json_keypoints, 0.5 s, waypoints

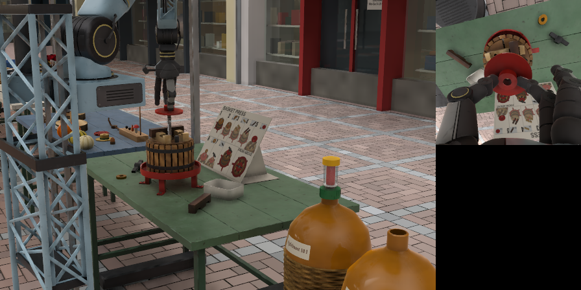R 564 408 338, 0 0 -100, 34 94 0, 34, tips 0 -32 176, 30 94 177, 0 26 177, -30 95 176. Camera -624 -1579 707, 57 79 -23, 81 -58 -1
{"arm": {"points": [564.1, 408.4, 458.0, 554.5, 382.6, 338.1, 573.0, 433.5, 338.0], "thumb": [0.0, -31.9, 175.6], "index": [30.3, 94.3, 176.6], "middle": [0.0, 25.5, 177.1], "ring": [-30.3, 95.4, 176.3]}}

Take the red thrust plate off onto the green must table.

{"arm": {"points": [561.6, 404.0, 470.5, 554.6, 385.1, 350.5, 568.1, 422.3, 350.4], "thumb": [0.0, -7.2, 166.7], "index": [30.3, 94.2, 176.7], "middle": [0.0, -8.9, 161.6], "ring": [-30.3, 95.8, 176.2]}}
